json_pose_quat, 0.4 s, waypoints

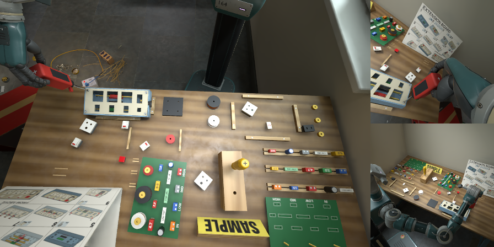R 627 -382 257, 3 -1 -100, 97 24 3, 31, tips -4 23 121, 24 65 125, 13 72 127, -10 43 56, -22 42 51. Base. Camera 734 93 667, -30 -12 -95, -40 92 1
{"arm": {"position": [0.627, -0.382, 0.257], "rotation": [0.017, 0.616, 0.788, 0.006], "gripper": 0.031, "thumb": [-0.004, 0.023, 0.121], "index": [0.024, 0.065, 0.125], "middle": [0.013, 0.072, 0.127], "ring": [-0.010, 0.043, 0.056], "little": [-0.022, 0.042, 0.051]}, "base": [0.000, 0.000, 0.000]}

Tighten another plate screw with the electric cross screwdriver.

{"arm": {"position": [0.610, -0.387, 0.256], "rotation": [0.034, 0.621, 0.782, 0.039], "gripper": 0.016, "thumb": [0.029, 0.065, 0.106], "index": [0.020, 0.048, 0.118], "middle": [0.005, 0.044, 0.111], "ring": [-0.010, 0.043, 0.055], "little": [-0.022, 0.042, 0.052]}}
